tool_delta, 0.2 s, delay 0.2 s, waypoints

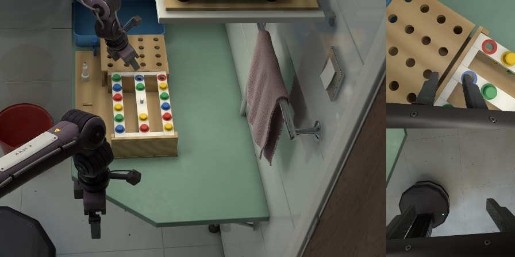R -108 1254 799, 0 100 0, 10 0 -99, 110. L -64 1436 1499, 34 90 27, 59 2 -81, 37. Base. Camera 2317, 7 76 65, 100 -9 0

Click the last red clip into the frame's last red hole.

R500501500500499500500 L509366508517506465500 B500500500
